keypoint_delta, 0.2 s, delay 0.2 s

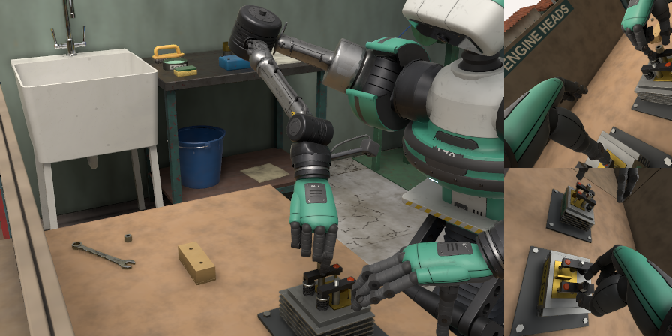R 109 526 864, 0 100 1, 1 1 -100, 13, tips 15 27 124, 15 67 125, 7 44 74, -10 40 66, -21 39 60. L 188 476 653, -35 94 5, 91 35 -22, 96, tips 15 12 123, 21 -106 124, 4 -106 125, -13 -107 122, -28 -104 102. Base. Camera 1441, -1 38 92, 100 2 0

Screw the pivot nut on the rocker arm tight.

R501499500483500488515499507t500500500i500500500m500500500r500500500l500500500 L500500500 B500500500
